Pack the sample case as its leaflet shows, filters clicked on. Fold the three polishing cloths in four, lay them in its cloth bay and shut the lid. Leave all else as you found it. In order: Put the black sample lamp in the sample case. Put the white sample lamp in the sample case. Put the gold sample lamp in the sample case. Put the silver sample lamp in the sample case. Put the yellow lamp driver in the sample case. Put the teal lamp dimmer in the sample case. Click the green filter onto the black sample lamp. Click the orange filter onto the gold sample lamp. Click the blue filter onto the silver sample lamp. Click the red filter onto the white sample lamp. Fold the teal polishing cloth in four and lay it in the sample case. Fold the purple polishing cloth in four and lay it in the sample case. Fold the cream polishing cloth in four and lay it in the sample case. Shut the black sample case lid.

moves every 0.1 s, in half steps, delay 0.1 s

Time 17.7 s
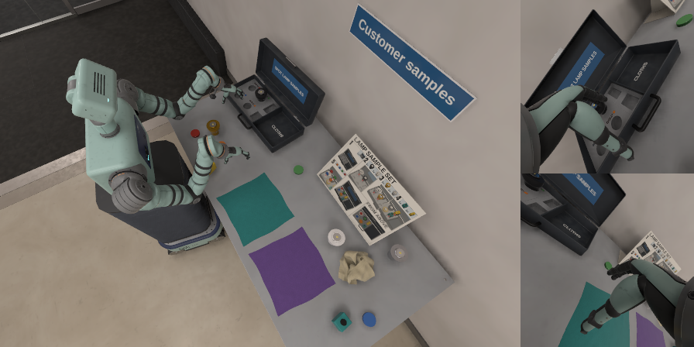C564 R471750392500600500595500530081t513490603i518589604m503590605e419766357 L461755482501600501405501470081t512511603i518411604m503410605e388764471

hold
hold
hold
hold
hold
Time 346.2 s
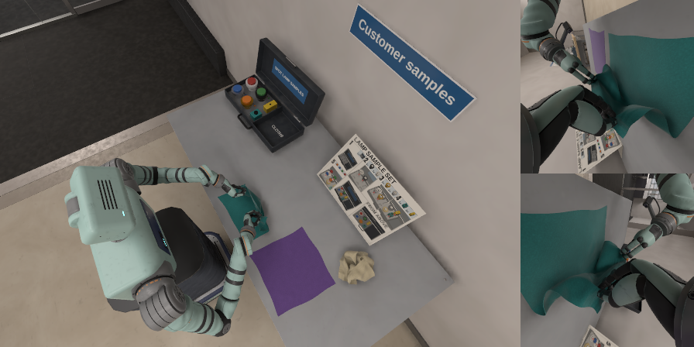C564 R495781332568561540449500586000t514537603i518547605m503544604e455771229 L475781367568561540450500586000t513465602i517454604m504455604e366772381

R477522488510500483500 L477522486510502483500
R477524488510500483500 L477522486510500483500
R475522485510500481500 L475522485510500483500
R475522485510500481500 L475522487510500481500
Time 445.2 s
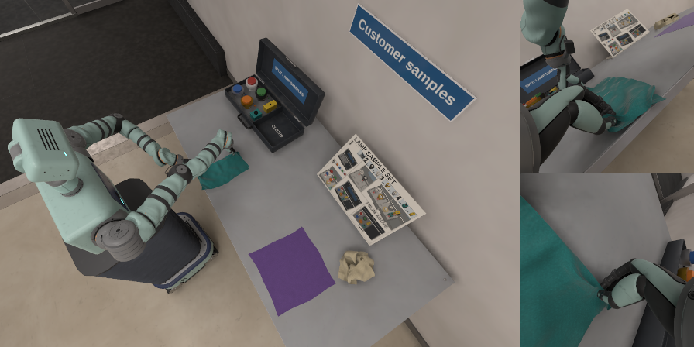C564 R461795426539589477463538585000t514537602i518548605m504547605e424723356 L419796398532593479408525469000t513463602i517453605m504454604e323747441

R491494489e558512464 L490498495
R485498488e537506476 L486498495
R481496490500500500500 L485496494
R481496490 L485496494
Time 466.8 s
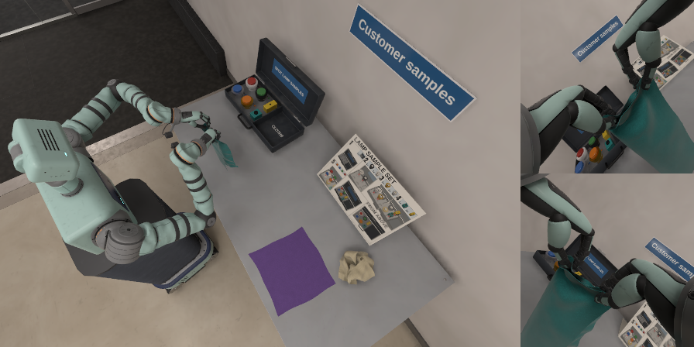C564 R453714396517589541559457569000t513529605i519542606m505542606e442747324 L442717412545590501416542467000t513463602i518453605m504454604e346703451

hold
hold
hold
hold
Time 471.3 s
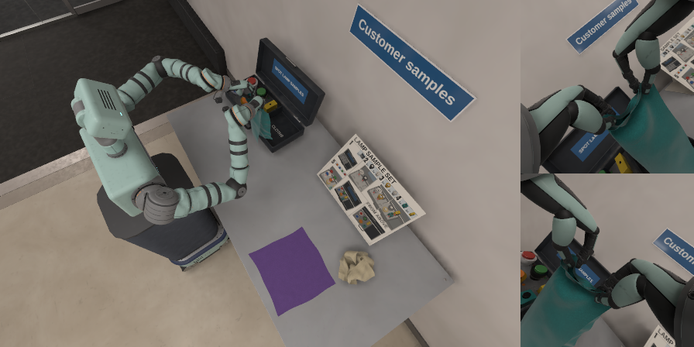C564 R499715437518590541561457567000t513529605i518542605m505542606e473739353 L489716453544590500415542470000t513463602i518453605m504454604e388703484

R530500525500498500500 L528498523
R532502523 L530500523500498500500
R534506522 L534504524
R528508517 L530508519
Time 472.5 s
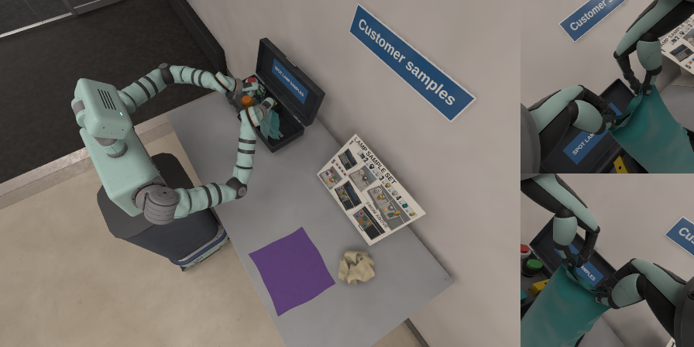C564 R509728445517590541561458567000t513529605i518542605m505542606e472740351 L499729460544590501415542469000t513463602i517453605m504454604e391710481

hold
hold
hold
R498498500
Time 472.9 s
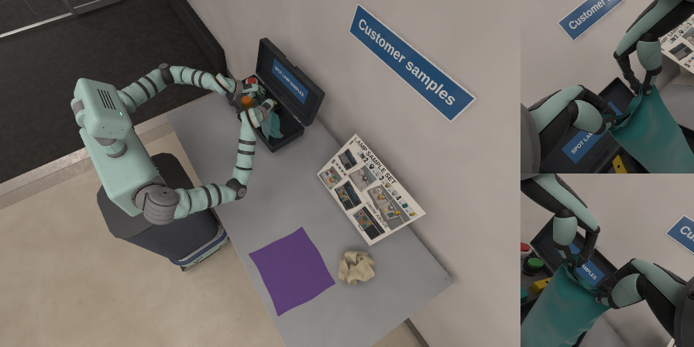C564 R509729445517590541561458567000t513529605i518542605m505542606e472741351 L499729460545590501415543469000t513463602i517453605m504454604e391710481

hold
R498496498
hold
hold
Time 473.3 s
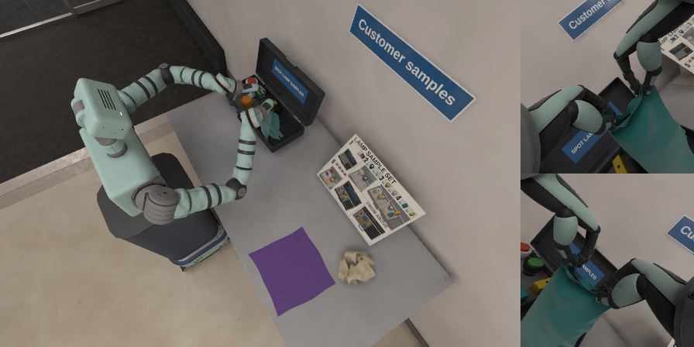C564 R509729445517590541561458567000t513529605i518542605m505542606e472741351 L499729460545590501415542469000t513463602i517453605m504454604e391710481

hold
hold
hold
hold
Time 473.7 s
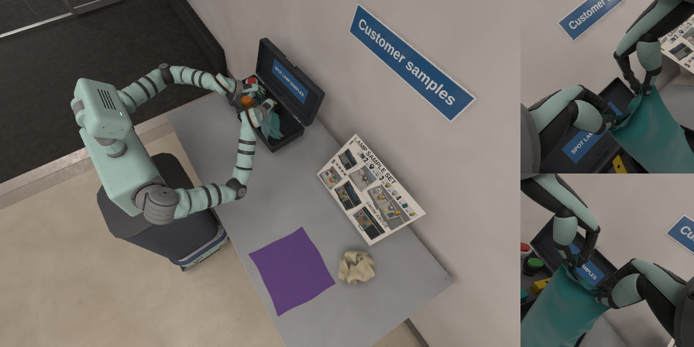C564 R509729445517590541561458567000t513529605i518542605m505542606e472741351 L499729460545590501415542469000t513463602i517453605m504454604e391710481

hold
hold
hold
hold
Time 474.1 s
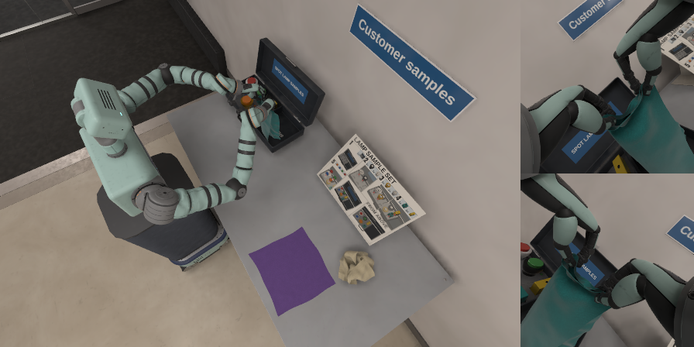C564 R509729445517590541561458567000t513529605i518542605m505542606e472741351 L499729460545590501415542469000t513463602i517453605m504454604e391710481

hold
hold
R494500495 L494500495
R491502491 L491504493
R487508491 L487508491
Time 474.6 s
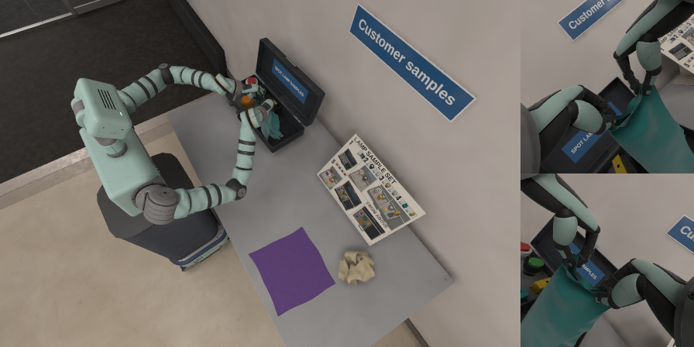C564 R509729444517590541561457567000t513529605i518542605m505542606e472741351 L498730460544590501415542469000t513463602i517453605m504454604e391711481

R485514490500498500500 L485512490
R487516491 L487516491
R493518493 L491518493502500500500
R496520496 L496520496
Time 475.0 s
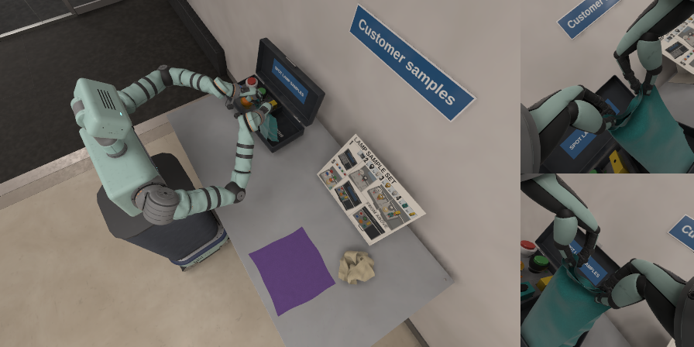C564 R506733443517590541560457568000t513529605i518542605m505542606e470745348 L496734458545589501415543469000t513463602i517453605m504454604e389714482

R498520498 L500522500
R502520500 L502522502
R504520502500500498500 L504520502
R506520505502500496500 L506518505502500498500
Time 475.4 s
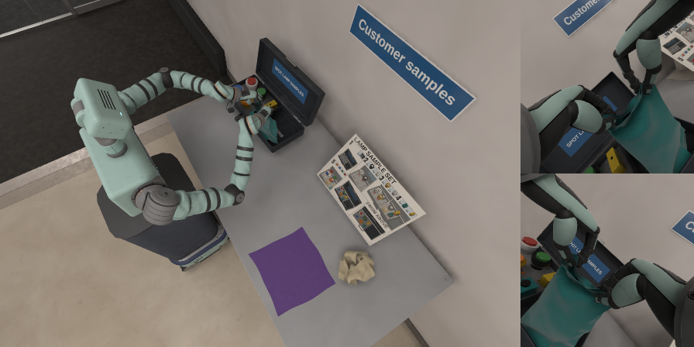C564 R507739443518589541560457568000t513529605i518542605m505542606e469747347 L497739459544590502415543469000t513463602i517453605m504454604e389717481

R510518505502500496500 L508518505503500494500
R511516507503500494500 L512516505503500494500
R513514507505500494500 L513514507503500494500
R513514507505500494500 L513514509505500494500
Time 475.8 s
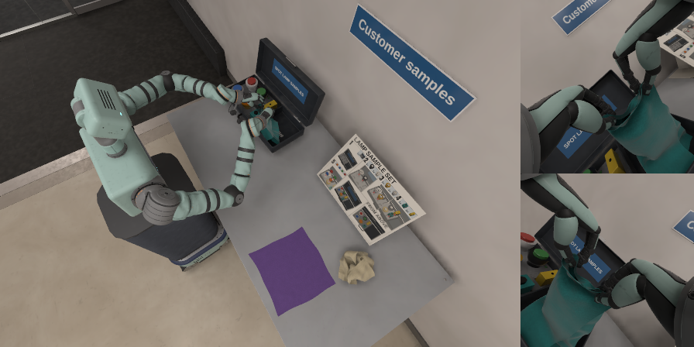C564 R510743445521588543558453566000t513529605i518542605m505542606e469748346 L500744460548588503417546470000t513463602i517453605m504454604e390720479

R513514507503500494500 L511514509505500494500
R513512509503500494500 L511512507505500494500
R513512509505500494500 L513512509503500494500
R513512507505500494500 L515512510503500494500
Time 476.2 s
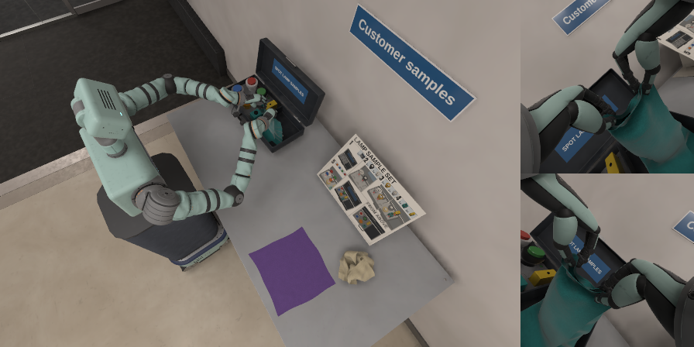C564 R514746447524586545556449565000t513529605i518542605m505542606e468748347 L503747463551586506419550471000t513463602i517453605m504454604e391723478

R513512507504500496500 L515512510505500494500
R513512507504500496500 L513510509505500494500
R513512509503500494500 L513510509503500494500
R515510510503500494500 L513512507503500494500
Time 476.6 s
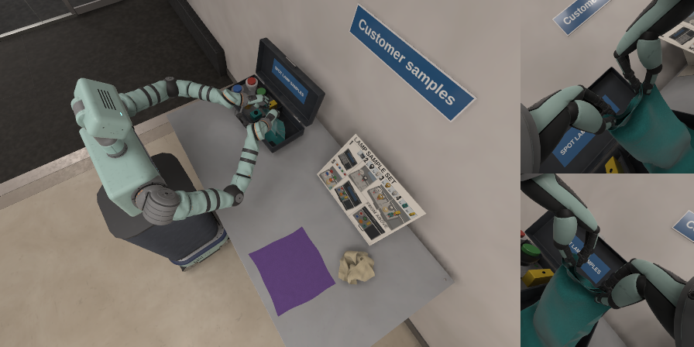C564 R517750450527584548555446564000t513529605i518542605m505542606e468748347 L507750465554584508421554473000t513463602i517453605m504454604e392726476

R515510510505500494500 L513512509504500496500
R513512507505500494500 L513512509504500496500
R513512507503500494500 L515512508503500494500
R513512509503500494500 L513512509503498494500
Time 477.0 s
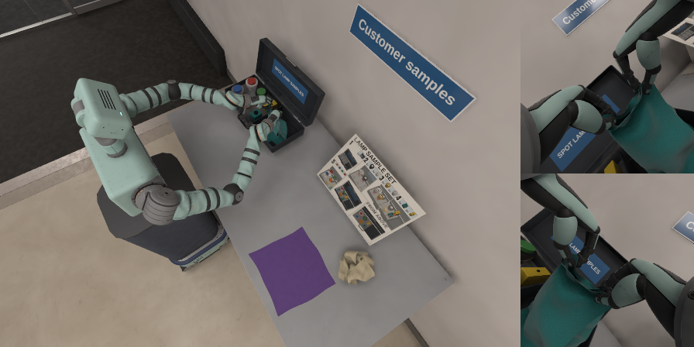C564 R521753452530581550552442563000t513529605i518542605m505542606e468747349 L510754468557581510422558474000t513463602i517453605m504454604e394728473

R513512509502500496500 L513512509503500494500
R513512507502500496500 L513512509503500494500
R513514507502500496500 L513512507502500496500
R513514509504500496500 L513512509504500496500
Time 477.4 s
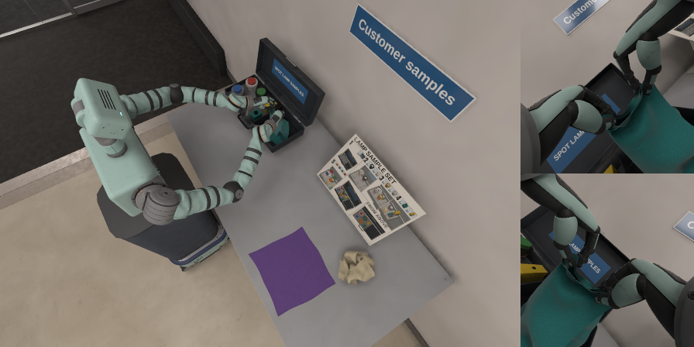C564 R524757455533579551551440562000t513529605i518542605m505542606e468746351 L514757470560579511424561475000t513463602i517453605m504454604e396730469

R513512509504500496500 L513512509
R513512507502500496500 L513514509502498496500
R513512507502500496500 L513512507502500496500
R513512507502500496500 L511512509502500496500
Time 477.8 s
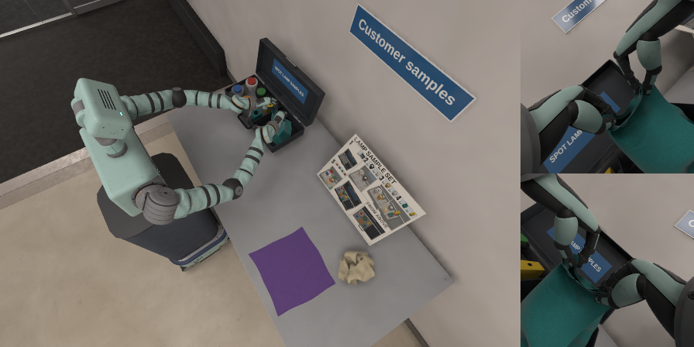C564 R528760457535577553549437560000t513529605i518542605m505542606e468744354 L517761473562578513426563477000t513463602i517453605m504454604e400732465

R513512509502500496500 L511512509502500496500
R513514507502502496500 L511514507502500496500
R511514507502502496500 L511514507502498496500
R509514507502500496500 L509512507504498496500
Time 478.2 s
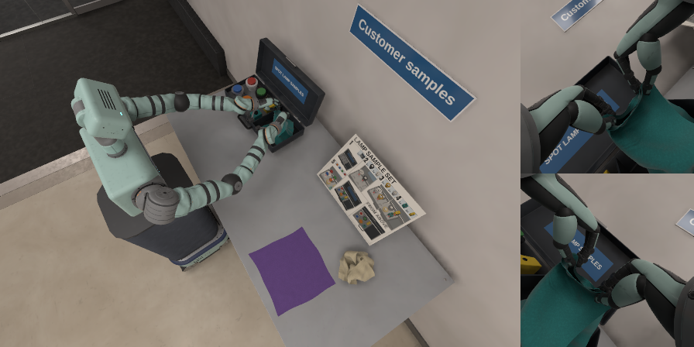C564 R531764460537575554548434559000t513529605i518542605m505542606e467742358 L521765475564576514428565477000t513463602i517453605m504454604e403734460

R508516505 L507514507502500496500
R508516505 L507514507
R508516503498500502500 L507514507500500500500
R504514502 L507506509500498502500
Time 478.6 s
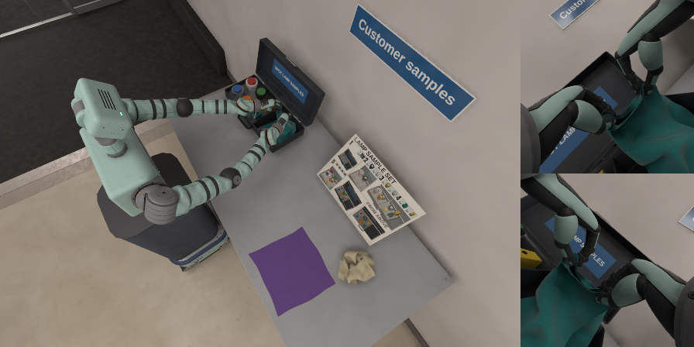C564 R534769461537575555547434559000t513529605i518542605m505542606e466737364 L524769477565575515429566478000t513463602i517453605m504454604e408734451

R504512500498500502500 L502510504500498504500
R502506498e495466532 L496508504e527474471
R498502498e493466531 L494506497500500502500e529464473
R494496495 L492506485e516474486
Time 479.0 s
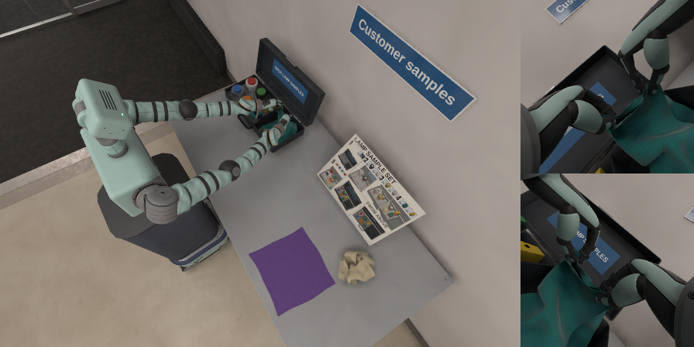C564 R535771462536576554547435559000t513529605i519542606m505542606e465731370 L525772478563576514427565478000t513463602i518453605m504454604e415728445

L491498491
hold
hold
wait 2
R492490495 L493478513500498500500e489512513
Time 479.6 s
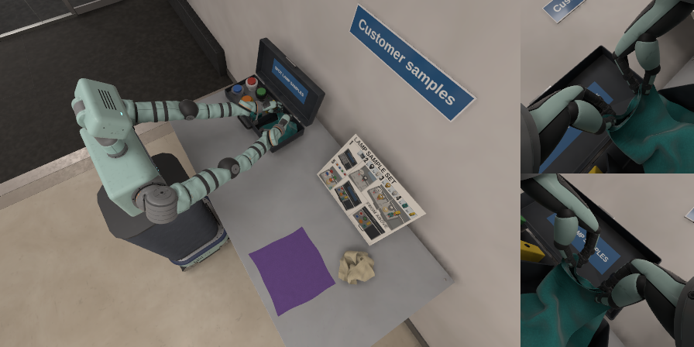C564 R535772462536576554548435560000t513529605i519542606m505542606e465731370 L525772477563576514427565477000t513463602i517453605m504454604e415728444

R491488493 L491476505500498498500e475528528
R489484493500500502500 L493470487500500496500e471518545
R487480491 L486480480498502498500e469496561
R485476490 L477492486498502502500
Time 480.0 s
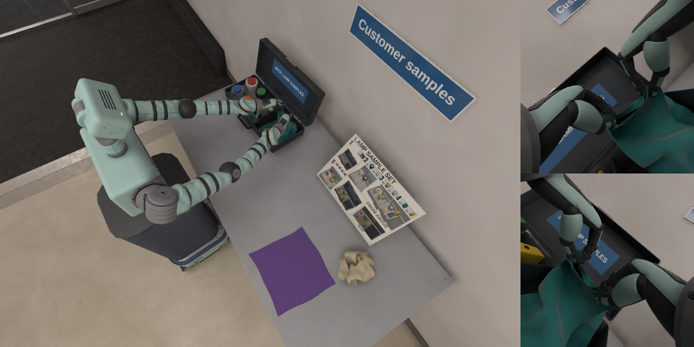C564 R534770462536577554548436560000t513529605i519542606m505542606e467736364 L525767478564575515428566477000t513463602i518453605m504454604e409730454

R485476490 L477490490498502504500
R485476490 L481480490
R485476490500502500500 L483478490
R487476491 L485476490
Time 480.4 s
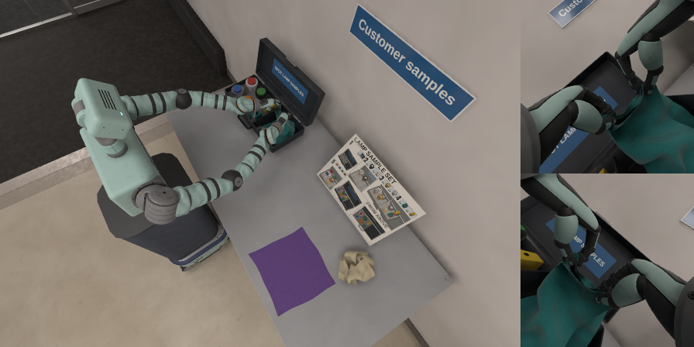C564 R531765460536577553548436560000t513529605i519542606m505542606e467741358 L521766476563576514427564477000t513463602i518453605m504454604e404727463

R487476491 L487476491498500500500
R487478489500500502500 L487476491498500502500
R485478488500500504500 L487478489
R485478488 L485478488498500502500
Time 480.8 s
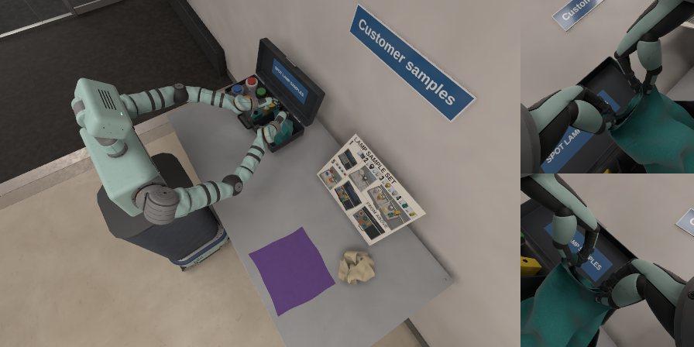C564 R529761458535577553550437559000t513529605i519542606m505542606e468743355 L518761474562577513427564476000t513463602i518453605m504454604e402724468

R485478486498500502500 L485478488498500504500
R485478488498500502500 L485478488
R485478488500498504500 L485478488498500502500e495478514
R485478486 L485480486498500502500
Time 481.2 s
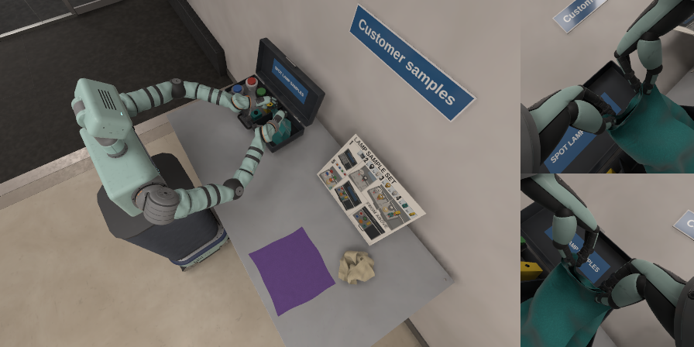C564 R526757456534578552551438560000t513529605i519542606m505542606e469745351 L516758471561578512425562475000t513463602i518453605m504454604e400720472

R485480486498500502500 L485480488500500504500
R485480488498500502500 L485482488
R487480489498500502500 L485482488498502502500
R489480489498500504500 L487484489498500504500
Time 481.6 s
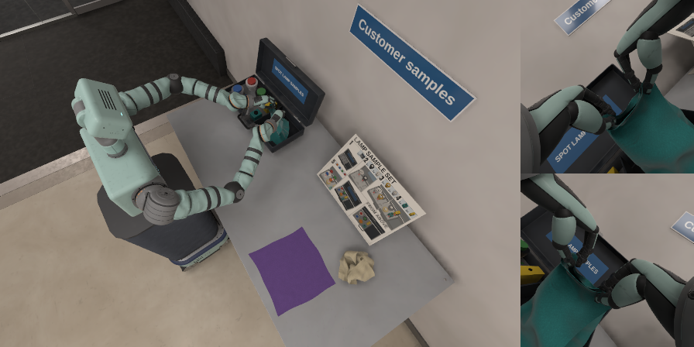C564 R523753453532580551552440561000t513529605i519542606m505542606e469746349 L513754469559580511424560475000t513463602i518453605m504454604e398717475

R491480489498500504500 L491488489498500504500
R496482485498500504500 L496490483498500504500
R500482480498500504500 L500488480498500504500
R500484480498500504500 L502488480498500504500
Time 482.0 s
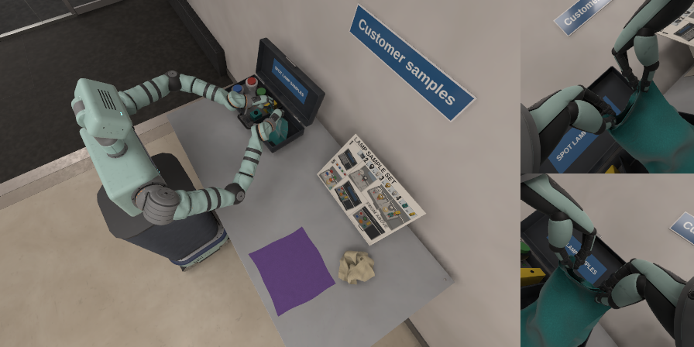C564 R522750451530582549553443562000t513529605i519542606m505542606e471746347 L511752466557581509423558473000t513463602i518453605m504454604e398714475

R502486480498500504500 L502492480498500504500
R501488486 L502494484
R501492490 L501494490498500502500
R500494496500500502500
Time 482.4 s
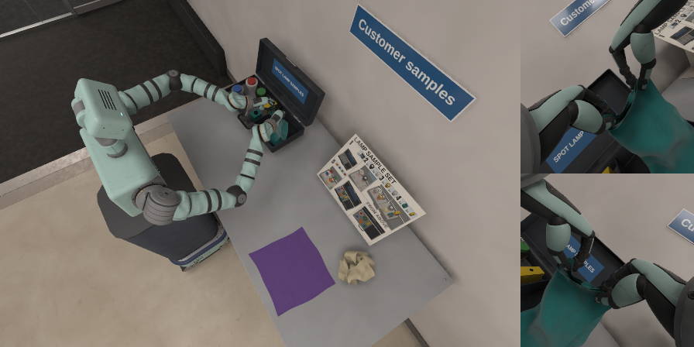C564 R523748447528583548555445563000t513529605i519542606m505542606e472745345 L512751462555583508421555473000t513463602i518453605m504454604e400713474

R498496498
hold
hold
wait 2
R498492500 L498492500
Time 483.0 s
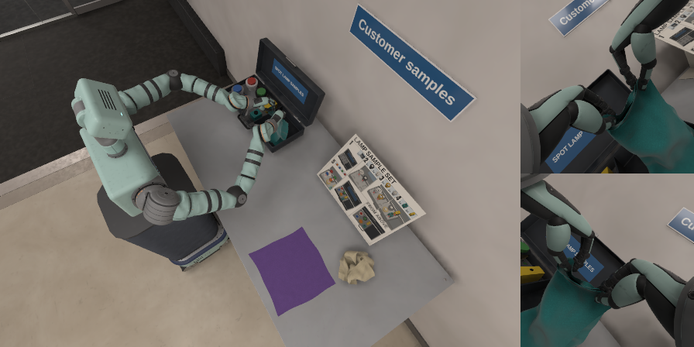C564 R523748447527583548555445563000t513529605i519542606m505542606e472745345 L512751462555583508421555472000t513463602i518453605m504454604e400712474

R496486500498500500500 L496488500500500502500
R494480499498500502500 L494482499
R494476497498500504500 L494478497498500504500
R494474497496500504500 L494474495497500506500e504468500
